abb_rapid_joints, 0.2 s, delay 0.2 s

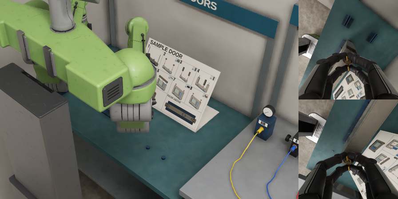R joints -42 34 27 55 113 156 122, 488 173 1035, 0 0 -100, 84 55 0, 0, tips 19 -9 146, 18 4 145, -18 9 145, -18 -4 145. L joints 38 18 54 41 61 -149 -128, 490 522 1035, 0 0 -100, 87 50 0, 0, tips 19 3 145, 18 -10 145, -18 -5 145, -18 8 146. Torso joints 791. Base. Camera -538 -820 2121, 57 51 -64, 67 -74 1
T_ROB_R: MoveAbsJ [-42.2,33.6,27.4,55.0,112.9,156.1,121.8], vmax, fine, tool0;
T_ROB_R: g_MoveTo 0.0;
T_ROB_R: Set_thumb [18.5,-9.1,145.5];
T_ROB_R: Set_index [18.4,3.9,145.2];
T_ROB_R: Set_middle [-18.4,8.8,145.2];
T_ROB_R: Set_ring [-18.4,-4.3,144.6];
T_ROB_L: MoveAbsJ [38.4,18.4,54.3,40.5,61.1,-149.0,-127.6], vmax, fine, tool0;
T_ROB_L: g_MoveTo 0.0;
T_ROB_L: Set_thumb [19.0,3.3,145.1];
T_ROB_L: Set_index [18.4,-9.7,145.4];
T_ROB_L: Set_middle [-18.4,-4.8,145.0];
T_ROB_L: Set_ring [-18.4,8.4,145.9];
Set_torso [790.7];
Set_base [0.0,0.0,0.0];

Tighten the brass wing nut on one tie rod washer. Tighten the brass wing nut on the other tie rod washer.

T_ROB_R: MoveAbsJ [-42.2,35.6,21.8,60.1,110.0,159.1,164.6], vmax, fine, tool0;
T_ROB_R: Set_thumb [18.9,21.2,126.4];
T_ROB_R: Set_index [18.4,-36.2,112.4];
T_ROB_R: Set_middle [-18.4,-32.2,114.4];
T_ROB_R: Set_ring [-18.4,34.4,112.8];
T_ROB_L: MoveAbsJ [38.4,20.3,48.6,46.4,66.0,-154.8,-168.2], vmax, fine, tool0;
T_ROB_L: Set_thumb [18.7,-25.8,123.9];
T_ROB_L: Set_index [18.4,32.1,114.5];
T_ROB_L: Set_middle [-18.4,34.4,113.2];
T_ROB_L: Set_ring [-18.4,-34.2,112.5];
Set_base [-0.1,-0.1,0.0];
